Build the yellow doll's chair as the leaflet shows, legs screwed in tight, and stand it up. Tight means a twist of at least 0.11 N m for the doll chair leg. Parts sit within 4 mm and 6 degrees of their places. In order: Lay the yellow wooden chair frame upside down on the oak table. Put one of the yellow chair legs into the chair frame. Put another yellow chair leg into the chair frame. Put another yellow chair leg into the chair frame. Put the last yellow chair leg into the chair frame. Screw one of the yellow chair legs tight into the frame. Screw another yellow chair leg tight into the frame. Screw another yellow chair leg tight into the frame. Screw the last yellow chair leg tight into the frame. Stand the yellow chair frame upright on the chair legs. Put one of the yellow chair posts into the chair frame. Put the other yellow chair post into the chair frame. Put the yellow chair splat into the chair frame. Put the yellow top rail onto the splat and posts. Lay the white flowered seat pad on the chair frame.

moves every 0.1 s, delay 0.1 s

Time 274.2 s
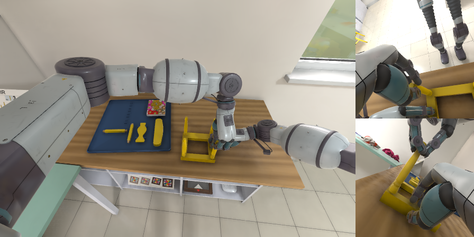C546 R551659358443582504418443504018t521538653i530577654m506577654e648579272 L543630344499598517486483597000t522451652i534427654m508434652e436554341 E506546

Rm500493498 L498500500500561502500
L498499501500561502500e533484501
L498499502501561502500
Rm500492498 L498500502501561502500e520479501
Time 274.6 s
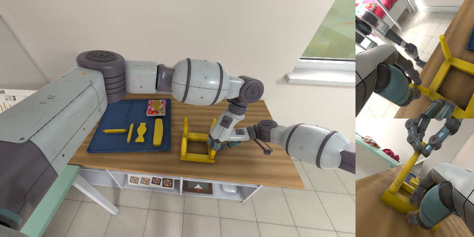C546 R551659358443582504418443503019t521538653i530577654m506578655e648579272 L544630343513598512567482572000t523450652i534426654m508435653e450550342 E506546

L498500502501549502500t500489496m500503499
L498500503501525502500t499496498i499504499m500498500
L499500503t499506501i499499500m501491502
Lt499510501i500498500m501489502
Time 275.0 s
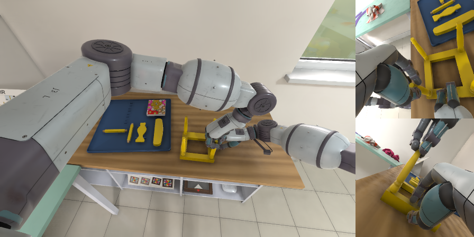C546 R551659358443582504418443504019t521538653i530577654m506578655e648579272 L543630343517599504595483525000t523451652i534426655m508434652e456544343 E506546

Lt499510501i500498500m501489502
Rm500491498 Lt499506501i500499500m501489503
Lt500502500m501491502
hold
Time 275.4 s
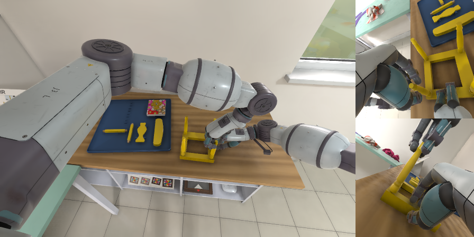C546 R551659358443582504418443503018t521538653i530577654m505578655e648579272 L543629343516599504595483526018t521461653i534424655m509422655e456544342 E506546

L500501501500489500500t500499500m500501500
L499501500500467499500m500504499e493510499
Rm501491497 L499502500501448499500
L499501500501441500500e480515499
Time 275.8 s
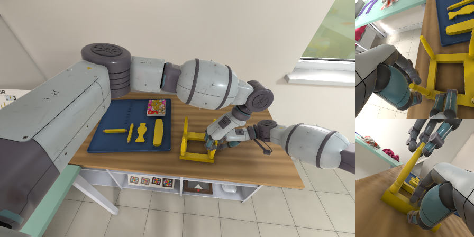C546 R551659358443582504418443503018t521538653i530577654m505578655e648579273 L543630343515598510583482553017t521460653i534424655m509422655e455546343 E506546

L500502500499439499500
L501500501500439499500e468512499
L500501501499438499500e463509498
L501501501500439499500
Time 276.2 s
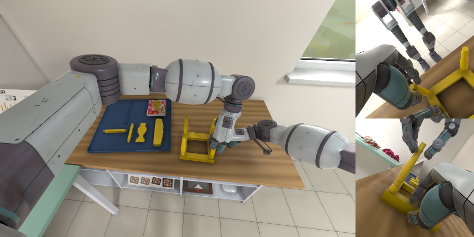C546 R551659358443582504418443503018t521538653i530577654m506577655e648579272 L543630343501598518512482598016t521460653i534424655m509423654e446553342 E506546

L500501502500440498500e456503496
L500501502500443498500
L500500502500447498500e461495495
L500501501500452498500
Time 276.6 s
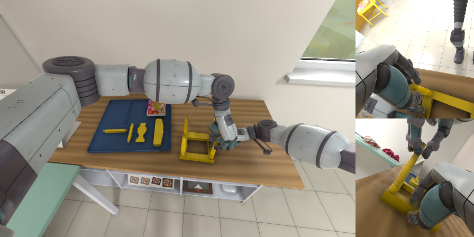C546 R551659358443582504418443503018t521538653i530577654m506577655e648579272 L542630343487598513434481573016t521460653i534424655m509423654e430553340 E506546

L499501500501457498500e471489495
L499501500501459498500
L500500501501460498500e479495495
Rm501491496 L500501501501460498500e481520493
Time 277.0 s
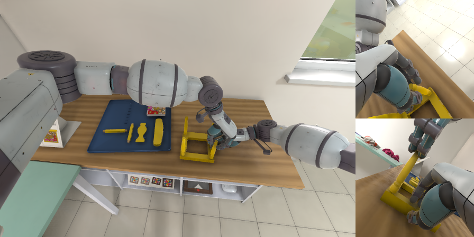C546 R551659358443582504418443503018t521538653i530577654m506577655e648579272 L542630343482598503404481520016t521460653i534424655m509423654e419549339 E506546

L501500502501460498500e483545489
L501501502501458499500e489562485
L500499504501454499500e497550487
Rm500491497 L501500502502452500500t500496500i500504500m500503500e506531493
